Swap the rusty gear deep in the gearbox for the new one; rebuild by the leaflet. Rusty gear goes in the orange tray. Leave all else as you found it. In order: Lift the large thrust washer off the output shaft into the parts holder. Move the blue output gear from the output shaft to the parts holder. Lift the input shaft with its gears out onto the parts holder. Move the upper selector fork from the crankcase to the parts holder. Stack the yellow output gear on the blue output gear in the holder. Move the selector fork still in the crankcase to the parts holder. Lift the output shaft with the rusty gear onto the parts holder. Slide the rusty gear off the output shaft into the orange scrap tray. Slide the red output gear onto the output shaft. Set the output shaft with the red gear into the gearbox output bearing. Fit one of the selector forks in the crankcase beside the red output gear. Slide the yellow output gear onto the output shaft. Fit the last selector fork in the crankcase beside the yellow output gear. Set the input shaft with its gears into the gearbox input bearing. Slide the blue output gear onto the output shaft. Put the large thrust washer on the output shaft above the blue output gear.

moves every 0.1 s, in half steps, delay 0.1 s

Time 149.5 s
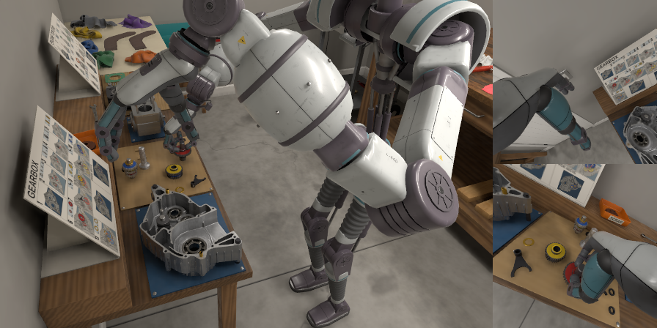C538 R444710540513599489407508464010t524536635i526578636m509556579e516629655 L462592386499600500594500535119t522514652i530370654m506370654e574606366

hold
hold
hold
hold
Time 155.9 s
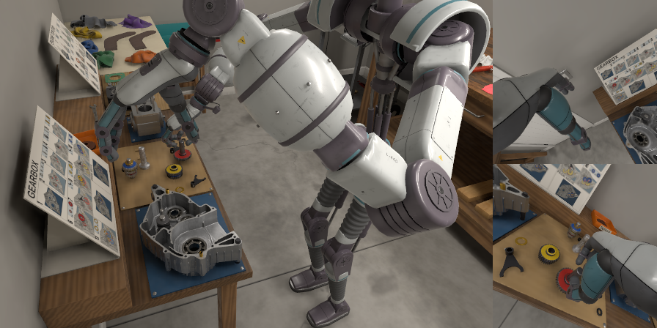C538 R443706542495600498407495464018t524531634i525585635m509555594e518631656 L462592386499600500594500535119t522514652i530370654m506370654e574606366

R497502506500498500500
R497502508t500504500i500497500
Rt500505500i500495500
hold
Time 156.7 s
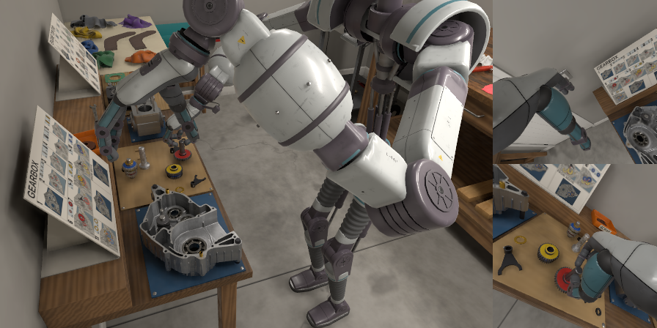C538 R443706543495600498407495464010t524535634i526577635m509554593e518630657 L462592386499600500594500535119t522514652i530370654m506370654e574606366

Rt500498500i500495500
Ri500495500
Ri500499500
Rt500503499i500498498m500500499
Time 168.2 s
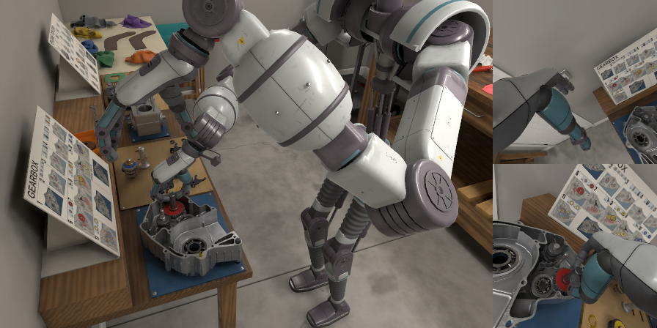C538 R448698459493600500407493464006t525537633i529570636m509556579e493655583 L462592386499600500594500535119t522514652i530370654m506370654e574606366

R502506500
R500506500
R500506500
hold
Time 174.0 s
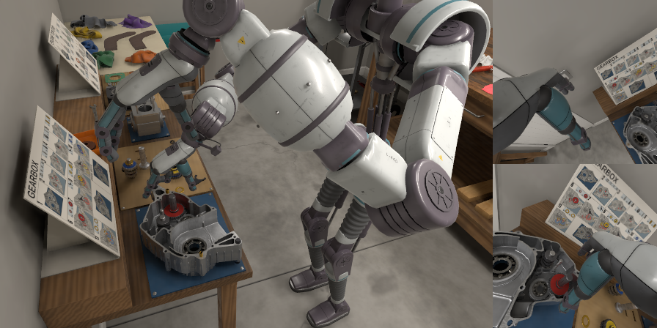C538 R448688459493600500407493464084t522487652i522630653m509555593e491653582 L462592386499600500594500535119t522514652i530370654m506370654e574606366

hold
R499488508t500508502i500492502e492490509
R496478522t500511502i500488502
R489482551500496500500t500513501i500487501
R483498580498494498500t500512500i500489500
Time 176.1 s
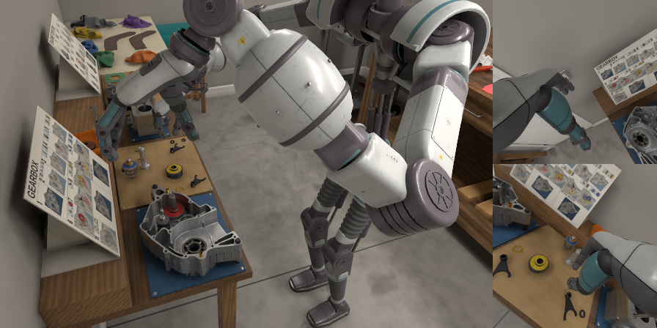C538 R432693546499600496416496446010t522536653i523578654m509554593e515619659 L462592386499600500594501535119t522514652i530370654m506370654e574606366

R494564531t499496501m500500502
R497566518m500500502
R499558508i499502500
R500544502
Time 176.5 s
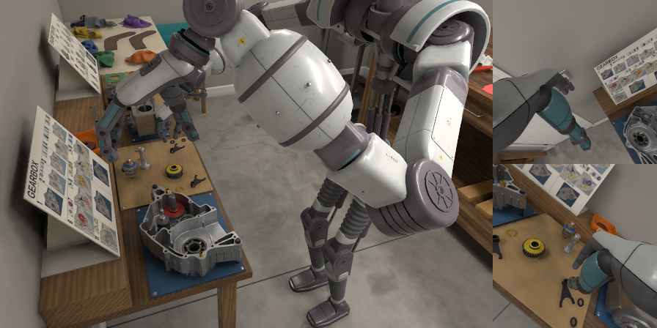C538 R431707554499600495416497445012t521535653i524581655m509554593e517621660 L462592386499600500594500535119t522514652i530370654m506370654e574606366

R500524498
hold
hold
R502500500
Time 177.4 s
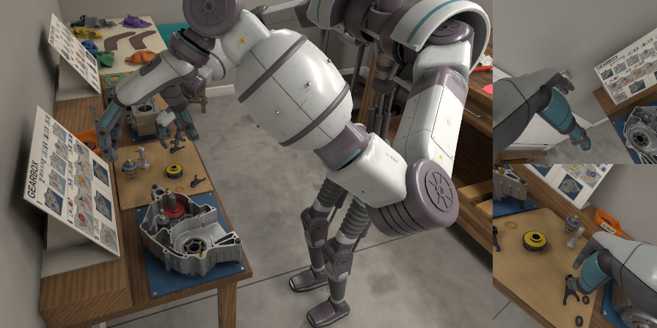C538 R431711554499600495417497445012t521535653i523581655m509554593e517623660 L462592386499600500594500535119t522514652i530370654m506370654e574606366

R502510502500496500500
R502512500500496500500
R502512502
R502512500
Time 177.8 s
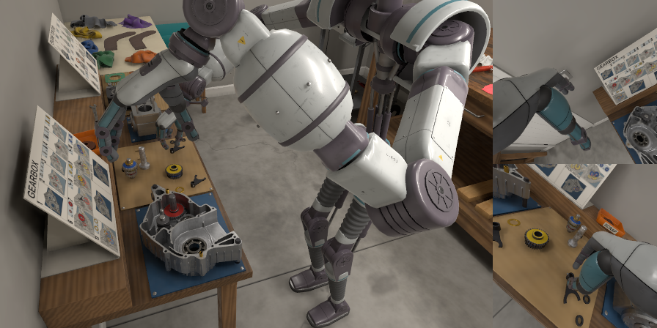C538 R431713554499600495418497442012t521535653i523581655m509554593e518623660 L462592386499600500594500535119t522514652i530370654m506370654e574606366

R500512500
R500510500
R500510500
R500512500
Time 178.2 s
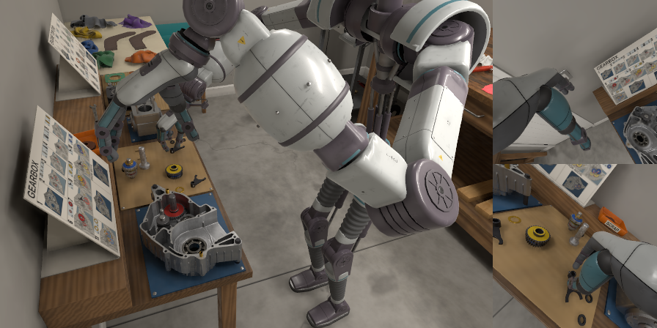C538 R432715554499600495418497442012t521535653i523581655m509554593e518624659 L462592386499600500594500535119t522514652i530370654m506370654e574606366

R500512500
R500512500
R500500500
hold
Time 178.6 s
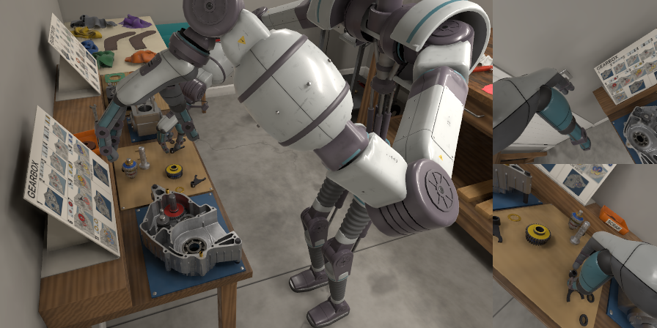C538 R432717554499600495418497442012t521535653i523581655m509554593e518625659 L462591386499600500594501535119t522514652i530370654m506370654e574606366

hold
hold
hold
Rt501501500
hold
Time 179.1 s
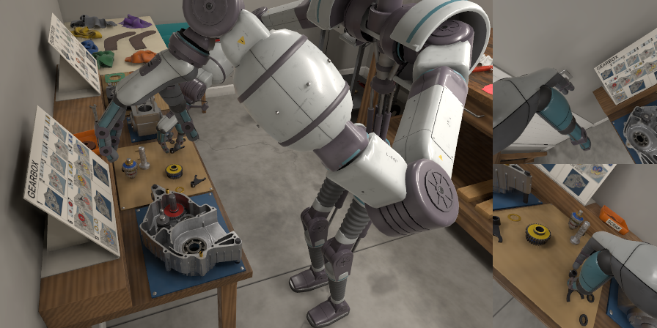C538 R432717554499600495418497442012t521535653i523581655m509554593e518625659 L462592386499600500594500535119t522514652i530370654m506370654e574606366

hold
Rt500501500i500499500
R500502500t500504500i501496500
Rt500505500
Ri501495500
Rt500504500i500496500
Rt500504500i499500500
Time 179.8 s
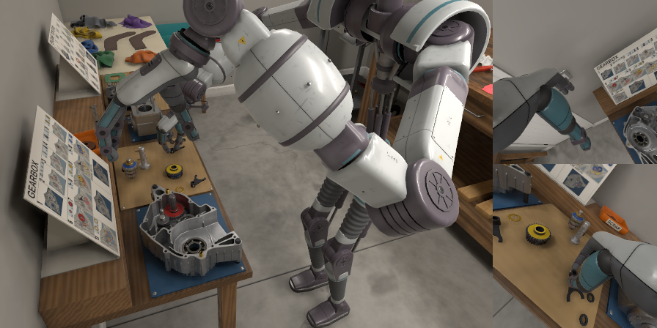C538 R432717554499600495418497442005t522540653i524577655m509554593e518625659 L462592386499600500594500535119t522514652i530370654m506370654e574606366

Rt500505500
Rt500502500i500501500
Rt500505498i501492498m500500499
Rt501510496i502485496m500500496
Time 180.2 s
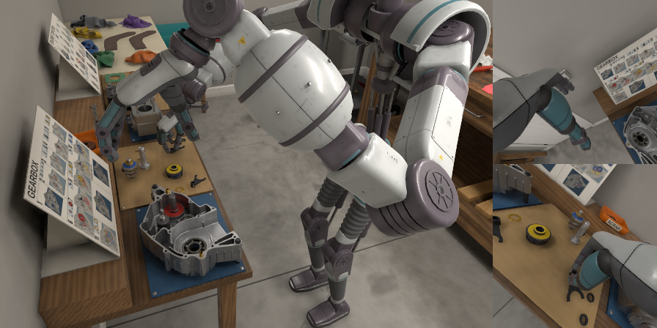C538 R432717555499600495418497442002t522543653i523577655m509554593e518625659 L462592386499600500594500535119t522514652i530370654m506370654e574606366

Rt501516494i503481494
Rm500500496
R500500500m500500496
Rt502516495m500500496
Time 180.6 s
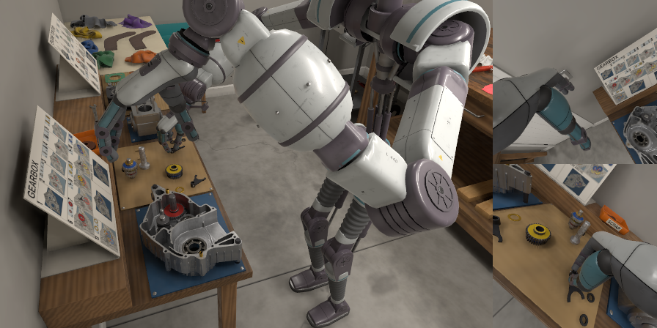C538 R432717554499600495418497442001t521543653i524574655m509555588e518625659 L462592386499600500594500535119t522514652i530370654m506370654e574606366

Rm500500496
hold
Rm500500496
hold
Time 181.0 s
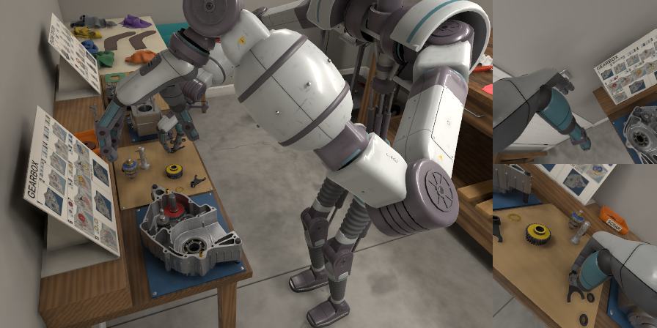C538 R432717554499600495418497442001t521543653i524574655m509555583e518625659 L462592386499600500594500535119t522514652i530370654m506370654e574606366

Rt503516495m500500496
R500498500
R500494500
R500492500
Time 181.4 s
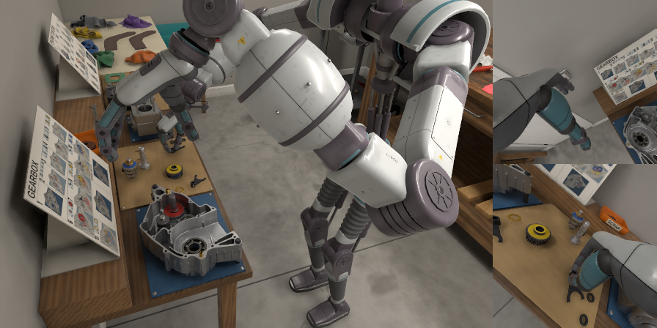C538 R432717554499600495418497442001t522543653i524574655m509555579e518625659 L462592386499600500594500535119t522514652i530370654m506370654e574606366

R500486500
R500482500
R500476500
R500474500
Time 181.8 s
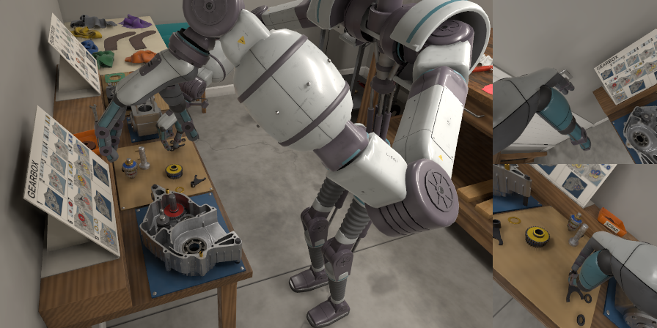C538 R432714554499600495418497442001t522543653i524574655m509555579e518623660 L462592386499600500594500535119t522514652i530370654m506370654e574606366

R500480500
hold
hold
hold
R500484500
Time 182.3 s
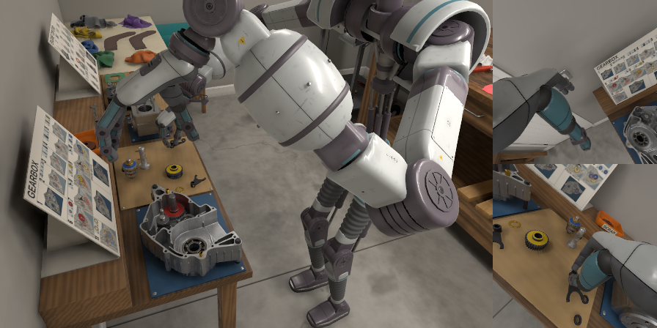C538 R432711554499600495418497442001t522543653i524574655m509555579e518622660 L462592386499600500594500535119t522514652i530370654m506370654e574606366

R500464500
R500438500
R501424494
R503422474
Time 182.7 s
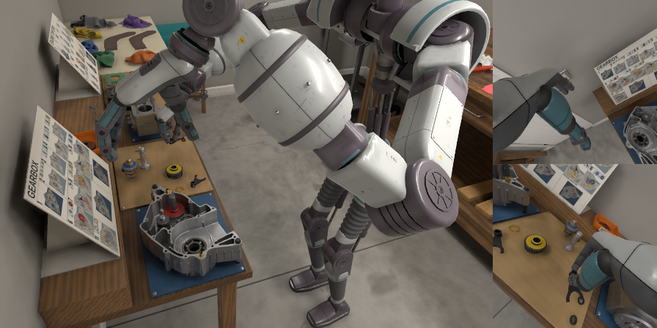C538 R432704554499600495418497442001t522543653i524574655m509555579e518619662 L462592386499600500594500535119t522514652i530370654m506370654e574606366

R505434450
R510460423
R510476402e459540448
R512488390e455548437
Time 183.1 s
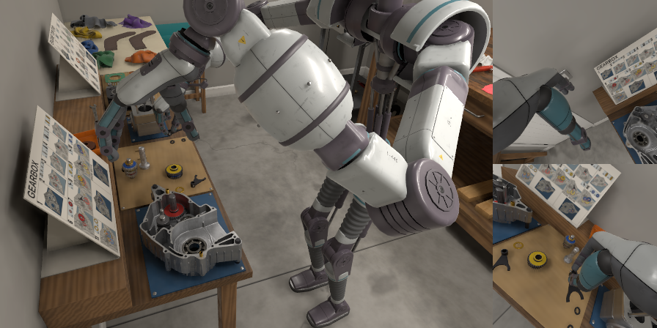C538 R433690542499600495418497442001t522543653i524574655m509555579e512621656 L462592386499600500594500535119t522514652i530370654m506370654e574606366

R510488390e456550431
R514490391e457550425
R513490393502498502500
R513490393
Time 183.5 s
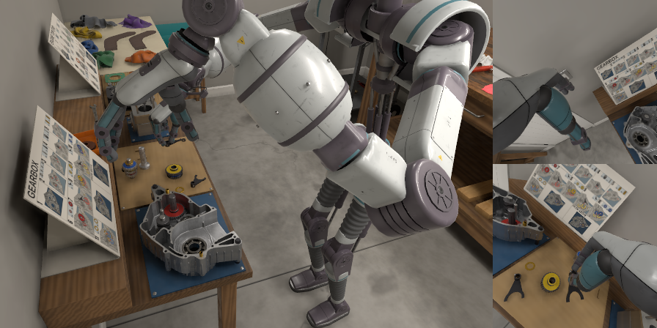C538 R435688522499600495418497442001t522543653i524574654m509555579e505629645 L462592386499600500594500535119t522514652i530370654m506370654e574606366

R512490390
R512490390
R513490393e464530408
R513490393e464524406
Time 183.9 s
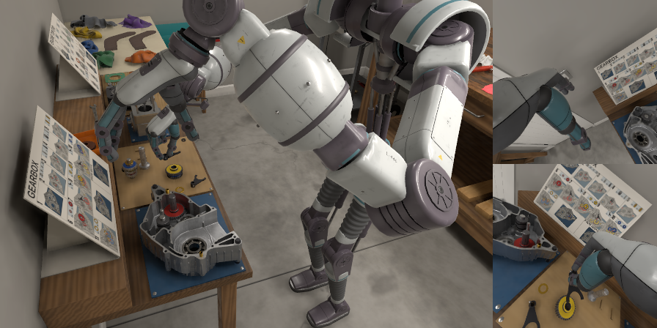C538 R438686497499600496419497442001t522543653i524574655m509555579e495639622 L462592386499600500594500535119t522514652i530370654m506370654e574606366

R513488393e467522403
R513490393e471520399
R514490391502498500500
R511488392
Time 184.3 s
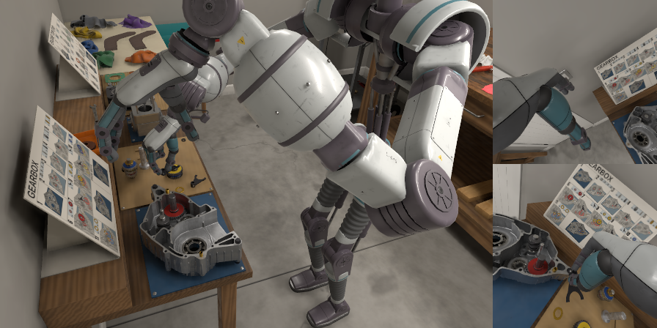C538 R440684474499600496419497441001t522543653i524574654m509555579e488643601 L462592386499600500594500535119t522514652i530370654m506370654e574606366

R513492393
R512494399
R510496410e491502417
R506510442
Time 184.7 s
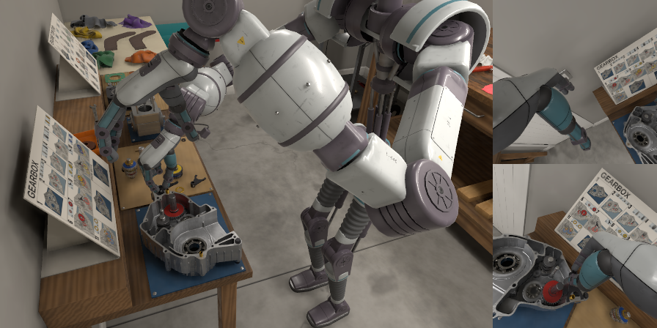C538 R442682455499600497419497441001t522543653i524574654m509555579e486645584 L462592386500600500594500535119t522514652i530370654m506370654e574606366

R503522472
R503522494
R500508500
hold
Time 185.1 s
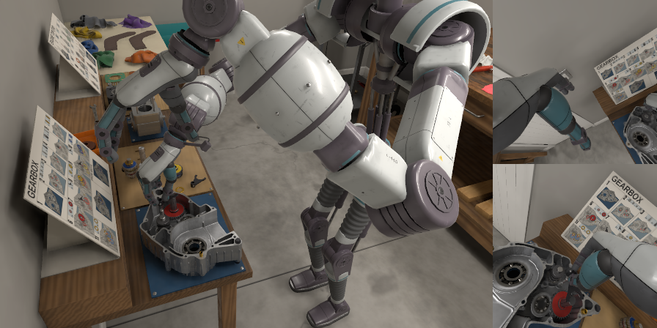C538 R443685446498600498419497441001t522543653i524574654m509555579e486647577 L462592386500600500594500535119t522514652i530370654m506370654e574606366

hold
hold
R500502500
R500502502500498502500
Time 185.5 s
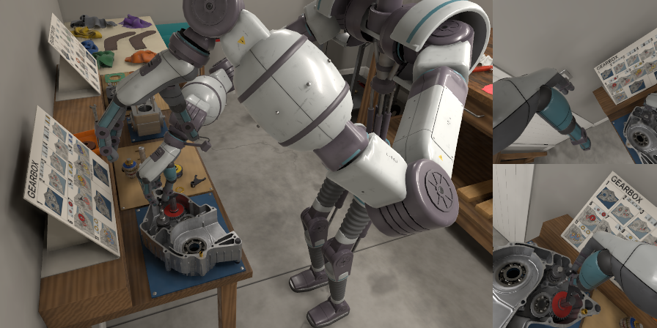C538 R443685446498600497419497441001t522543653i524574654m509555579e486647577 L462592386499600500594500535119t522514652i530370654m506370654e574606366

R500506502
R500510502500498500500
R500512500
R500512500
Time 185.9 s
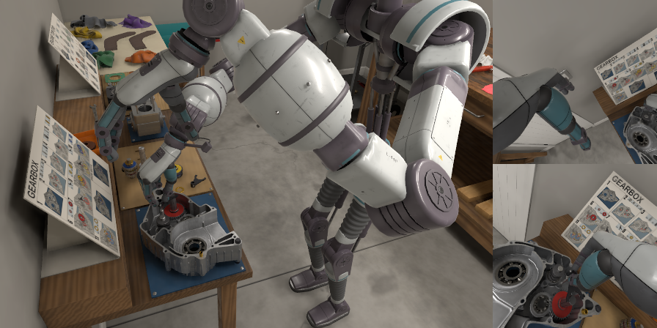C538 R443687447498600497420496440001t522543653i524574654m509555579e487647577 L462592386499600500594500535119t522514652i530370654m506370654e574606366

R500512500
R500512500
R500512500
R500512500
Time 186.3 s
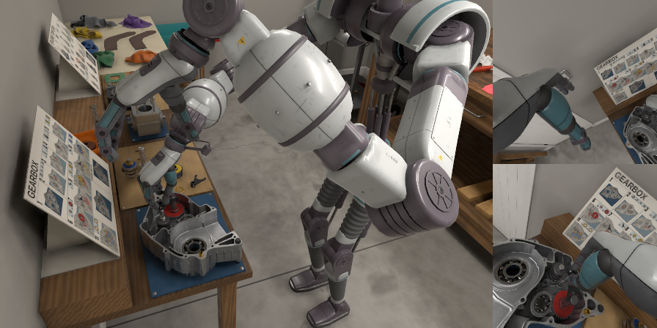C538 R443689446498600497420496440001t522543653i524574654m509555579e487648577 L462592386499600500594500535119t522514652i530370654m506370654e574606366

R500512500
R500512500
R500510500
R500510500
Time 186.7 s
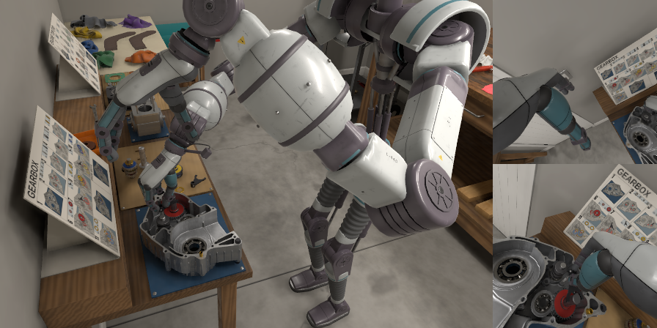C538 R443692446498600497420496440001t522543653i524574654m509555579e488649577 L462592386499600500594500535119t522514652i530370654m506370654e574606366

R500510500
R500512500
R500510500
R500510500
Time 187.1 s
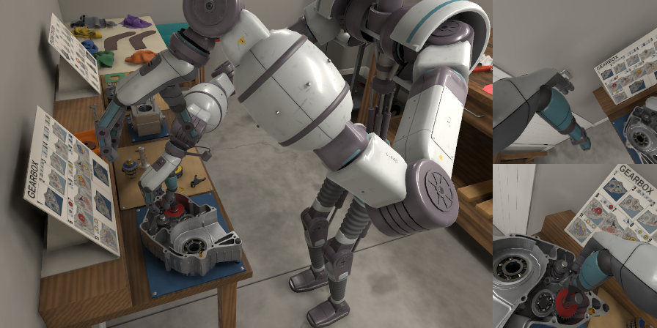C538 R443694446498600497420496440001t522543653i524574654m509555579e489650577 L462592386499600500594500535119t522514652i530370654m506370654e574606366

R500510500
R502510500
R502510500
R500510500
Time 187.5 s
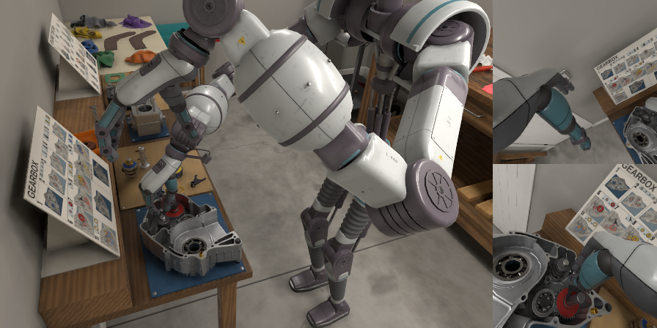C538 R443696446498600497420496440001t522543653i524574654m509555579e489651577 L462592386499600500594500535119t522514652i530370654m506370654e574606366

R500512500
R500510498
R500510500e500498500
R500510500e498498502
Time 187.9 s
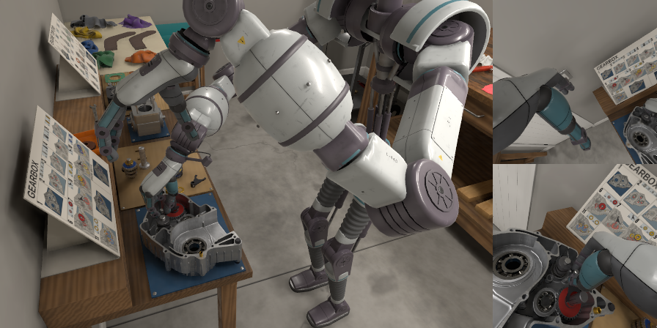C538 R443699446498600497420496440001t522543653i524574654m509555579e490652577 L462592386499600500594500535119t522514652i530370654m506370654e574606366

R500508502
hold
hold
hold
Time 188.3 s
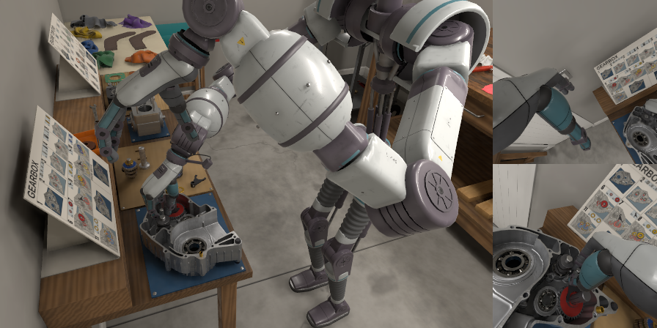C538 R443700447498600497420496440001t522543653i524574654m509555579e490652578 L462592386499600500594500535119t522514652i530370654m506370654e574606366

hold
hold
hold
R498500498
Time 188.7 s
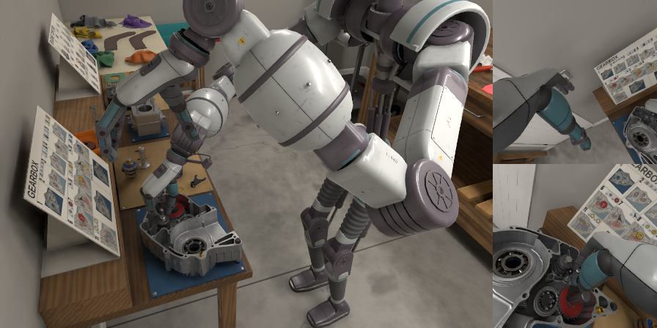C538 R443700447498600497420496440001t522543653i524574654m509555579e490652578 L462592386499600500594500535119t522514652i530370654m506370654e574606366

Rt503517495i502485495m500501500
R500504500
R500508500
R500512500
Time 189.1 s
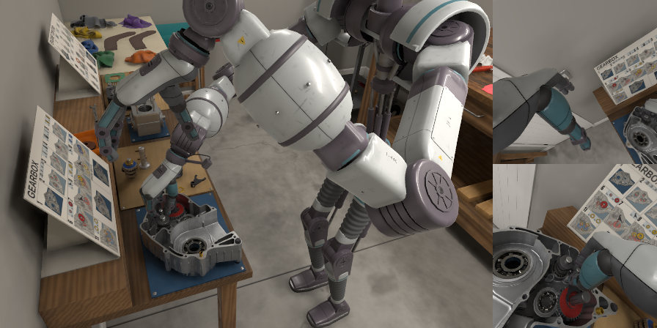C538 R443701446498600497420496440001t522543653i524574655m509555579e490652577 L462592386499600500594500535119t522514652i530370654m506370654e574606366

R500510500
R500510500
R500508500
R500506498
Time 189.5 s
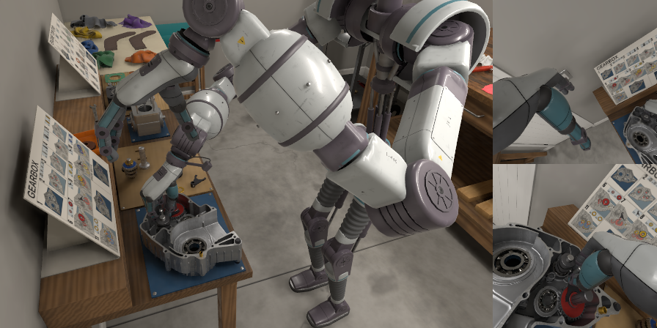C538 R443703446498600497420496440001t522543653i524574655m509556579e491653577 L462592386499600500594500535119t522514652i530370654m506370654e574606366

R500500500
hold
hold
hold
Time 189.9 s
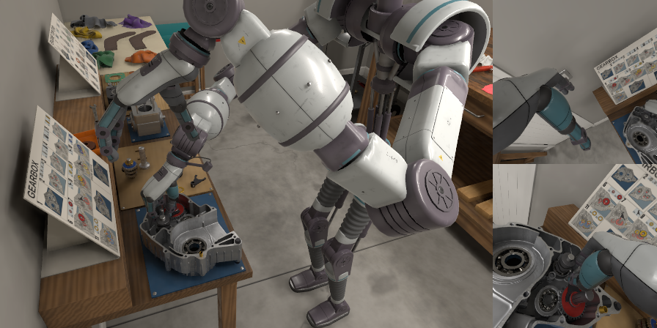C538 R443703446498600497420496440001t522543653i524574655m509556579e491653577 L462592386499600500594500535119t522514652i530370654m506370654e574606366

hold
hold
Rt501508498i501492498
R498500498t500499500i500499500
